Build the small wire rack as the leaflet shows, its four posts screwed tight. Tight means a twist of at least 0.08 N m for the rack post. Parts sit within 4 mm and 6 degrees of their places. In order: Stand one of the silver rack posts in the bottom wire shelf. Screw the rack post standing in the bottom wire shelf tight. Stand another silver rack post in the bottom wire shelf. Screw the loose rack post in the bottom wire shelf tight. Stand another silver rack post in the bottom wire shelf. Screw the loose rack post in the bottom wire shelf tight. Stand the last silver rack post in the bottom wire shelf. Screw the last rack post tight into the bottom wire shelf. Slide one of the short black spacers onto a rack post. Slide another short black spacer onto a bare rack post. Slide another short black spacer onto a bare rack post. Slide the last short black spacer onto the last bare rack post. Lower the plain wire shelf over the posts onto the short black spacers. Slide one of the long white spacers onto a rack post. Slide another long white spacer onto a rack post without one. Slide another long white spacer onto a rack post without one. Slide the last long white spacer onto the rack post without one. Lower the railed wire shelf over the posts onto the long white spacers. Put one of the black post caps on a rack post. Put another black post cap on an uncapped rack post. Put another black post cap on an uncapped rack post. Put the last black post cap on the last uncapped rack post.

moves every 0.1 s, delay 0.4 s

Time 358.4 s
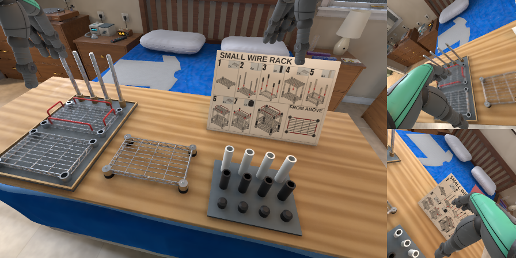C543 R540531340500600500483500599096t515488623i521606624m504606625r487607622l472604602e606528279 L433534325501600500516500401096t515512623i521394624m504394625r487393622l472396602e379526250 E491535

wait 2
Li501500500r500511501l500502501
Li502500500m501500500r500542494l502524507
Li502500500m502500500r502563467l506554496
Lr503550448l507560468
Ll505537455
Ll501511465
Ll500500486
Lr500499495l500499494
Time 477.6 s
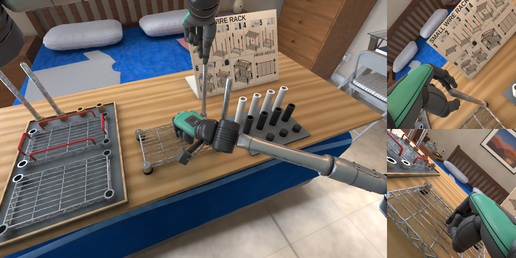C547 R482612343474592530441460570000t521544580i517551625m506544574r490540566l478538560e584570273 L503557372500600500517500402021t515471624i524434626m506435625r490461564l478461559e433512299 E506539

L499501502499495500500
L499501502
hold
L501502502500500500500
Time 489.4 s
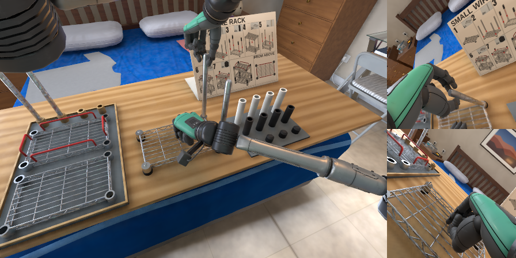C547 R481613344474592530441460570000t521544580i517551625m506544574r490540566l478538560e584570273 L504559372501600500554500416019t515470624i523436625m506436625r490460566l479461560e448512299 E506539

Lt500503501m500499500
Lt500497500i500505499m500503499
L499501502t500494500i500507500m500506500
L499501502500501500500t500494500i500506500m500505500
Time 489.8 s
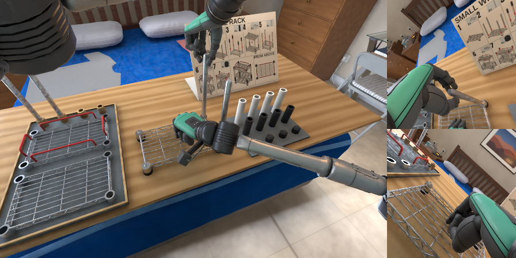C547 R482613344474592530441460570000t521544580i517551625m506544574r490540566l478538560e584570273 L504559371500600500558500418016t515468624i523437626m506437625r490460565l478461559e450512299 E506539

L499501502t500495500i500500499m500505500
L499502502499502500500t500500499i500499499m500505500
L499502502499504500500t500501499m500505500e497496499
Ri500497499 L500501502500508500500t500498500m500500499
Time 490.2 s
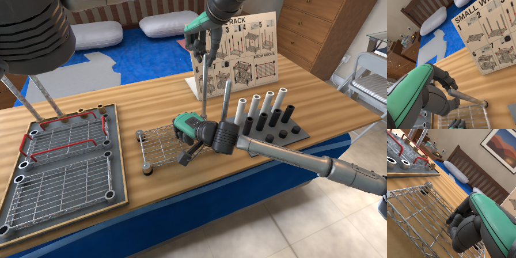C547 R482613344474592530441460570000t521544580i517551625m506544574r490540566l478538560e584570273 L504559372500600500558500419013t515468624i524440626m506439625r490460566l478461560e450512299 E506539

L500501502500516500500t500492499i500503500m500500499r500500499l501500499
L499501503500525500500t501490498i499504499m500502498r500500497l501500497
L499501503500536499500t501491497i499505498m500504498
L499501503499544499500t501490497i499506498m500504498r500500497l501500497e458503499
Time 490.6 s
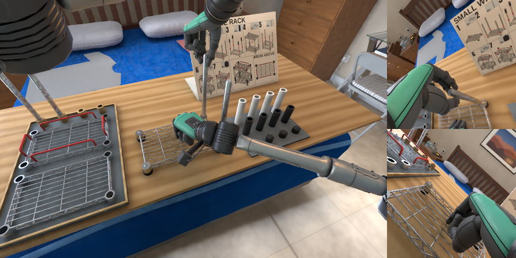C547 R481613343474592530441460570000t521544580i517551625m506544574r490540566l478538560e584570273 L504559372500600499555499417010t515467624i524439625m506445626r490460566l478461560e449511299 E506539

L499501503499548499500t500489497r500500497l500500497
L499501503500549499500t500488496i499507498m500504498r500500497
L500501503500549499500r500500497l500500498
L500501503500548499500r500500497l500499498
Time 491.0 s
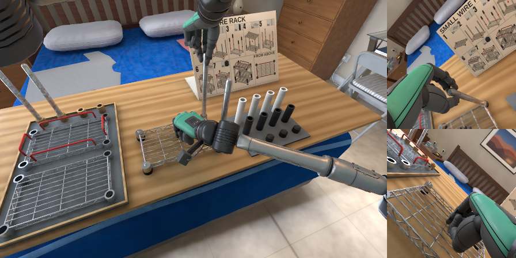C547 R482613343474592530441460570000t521544580i517551625m506544574r490540566l478538560e584570273 L504558372500600500525500403007t516465625i524440626m506445624r490460564l479461558e439510299 E506539

L500501504500548499500l500499498e496520504
L500501504500548499500i498508497r500499498l500499498
L500501503500542500500
L500501502500533500500t500491497i499506498m500503499
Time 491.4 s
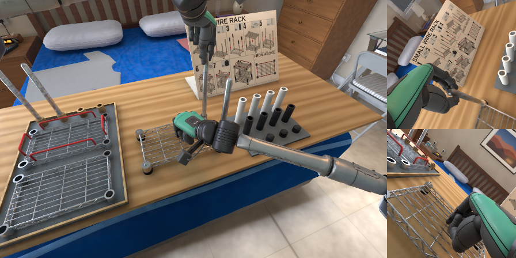C547 R482612343474592530441460570000t521544580i517551625m506544574r490540566l478538560e584570273 L504558372499600500459499409006t516464624i524440626m506445624r490460560l479461555e425515299 E506539

Lt500497499i500502500m500501500
L500501502500503500500t500501500i500499500m500499500r500501501l500500501
L500501501500487500500t500501500i500499500m500499500
L499501501500475500500t500501500i500498500m500498500
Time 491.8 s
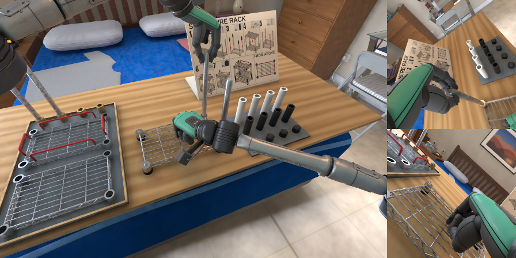C547 R482612343474592530441460570000t521544580i517551625m506544574r490540566l478538560e584570273 L504558372500600500413500451006t516464624i524440625m506445624r491459558l478459552e427523301 E506539

L499501501500464500500t500502500i500497500m500497500e483481494
L499501501500457501500t500505500i500495500m500492500r500500501l500501501
L500501500500453500500i500497500r500500502l500500502
L500502500500452500500t499503500i500499500r499499505l500500503
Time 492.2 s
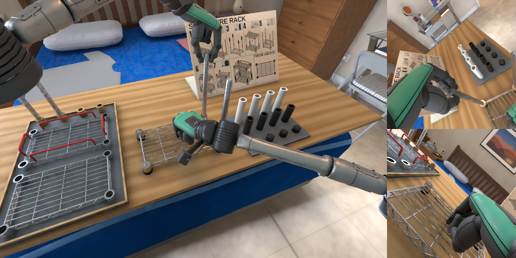C547 R482612343474592530441460570000t521544580i517551625m506544574r490540566l478538560e584570273 L504558372500600500409500459010t516466625i524438626m507444625r491460558l478459553e429525301 E506539

Ri501497498 L500501501500451500500l500500503
L501501502499451500500r500500504l500500503e530483499
L501501502499452500500r500500502
L500501501500453501500t500499500i500501500r500500502l501501503
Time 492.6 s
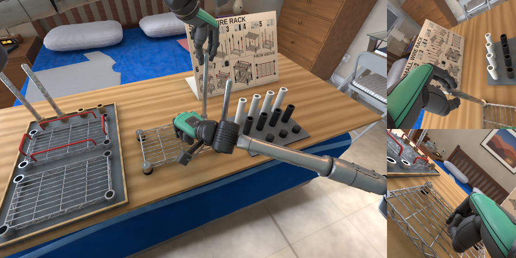C547 R482613344474592530441460570000t521544580i517551625m506544574r490540566l478538560e584570273 L504559372499600500445500417019t516470625i524434626m507437625r491460559l478460554e424517299 E506539

L500501501500458501500i500502500m500501501r500500502l501500501e541497499
L501501501500466501500l501501501
L501501501499478500500
L501502501499488500500
